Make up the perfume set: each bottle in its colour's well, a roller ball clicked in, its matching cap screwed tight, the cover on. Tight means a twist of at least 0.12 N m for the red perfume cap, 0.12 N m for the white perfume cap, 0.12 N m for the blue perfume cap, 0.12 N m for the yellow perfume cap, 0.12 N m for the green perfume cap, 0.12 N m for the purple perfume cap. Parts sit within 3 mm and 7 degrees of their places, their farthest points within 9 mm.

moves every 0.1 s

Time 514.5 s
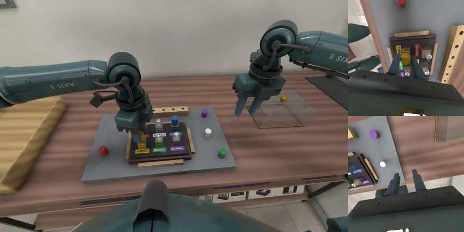C545 R558586339500600500599500512034e619536296 L476597324499600500509500600029e407542297

L500500500501441500500
L500500500501442500500
L500500500500441499500
L500500500500441499500
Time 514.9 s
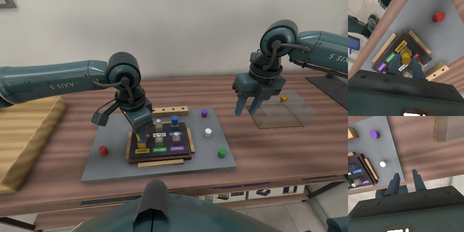C545 R558586339500600500599500512034e619536296 L477597324499600501432499573029e407542297

L500500500500441500500e500498501
L500500500500442500500
L500500500500442500500
L500500500500442500500
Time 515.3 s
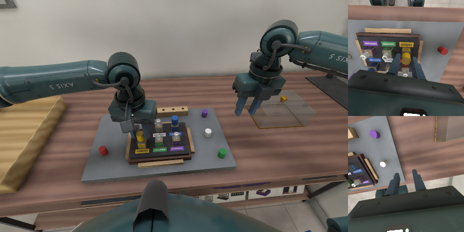C545 R558586339500600500599500512034e619536296 L476597324499600501400499498029e407542297

L500500500500441500500
L500500500500441500500e500499501
L500500500500441500500
L500500500500442500500
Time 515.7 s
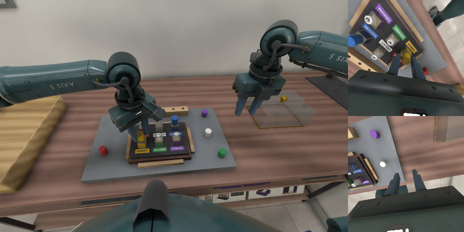C545 R558586339500600500599500512034e619536296 L476597324499600501434500425029e407541297

L500500500500441499500
L500500500500443500500
L500500500500460500500
L500500500500482500500
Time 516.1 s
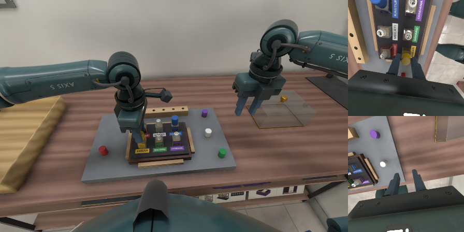C545 R558585339500600500599500512034e619536296 L477597324499600501503501400029e407542297

hold
hold
L500500500500501500471
hold
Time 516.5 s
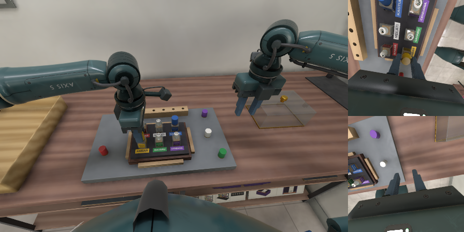C545 R558585339500600500599500512034e619536296 L476597324499600501506501400023e407542297

hold
hold
L500500500500501500500
L500501500500518500500e500497501
L500502500500541500500
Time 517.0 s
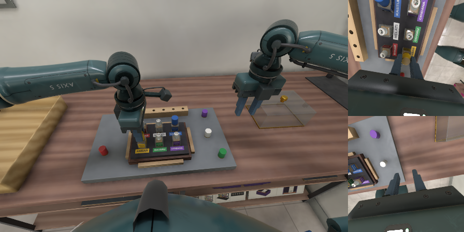C545 R558585339500600500599500512034e619536296 L476597324499600501497501400022e407542297

L500502500500555500500
L500502500500558500500
L500502500500559500500
L500502500500559501500
